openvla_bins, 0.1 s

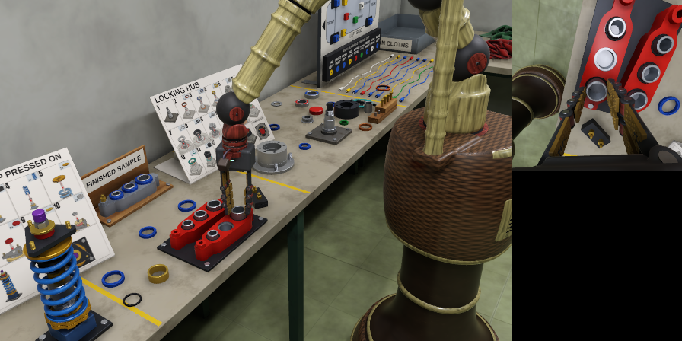R -47 94 1342, 3 88 47, -96 -11 25, 38. Base. Camera 799, -5 -88 -48

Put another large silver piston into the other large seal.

128 131 130 129 141 135 56 128 128 128
